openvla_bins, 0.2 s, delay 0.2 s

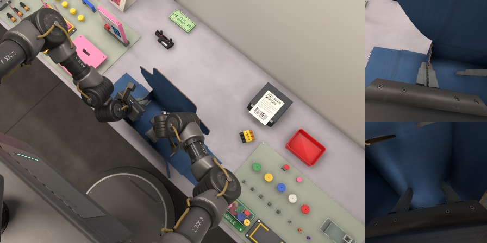R -95 25 1242, -20 5 98, -71 68 -17, 70. L -148 -77 1244, 44 -21 87, 70 69 -19, 2. Base. Camera 1222, -1 -26 -97

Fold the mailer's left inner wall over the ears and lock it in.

139 141 117 135 144 61 120 128 128 128 128 128 128 0 128 128 128
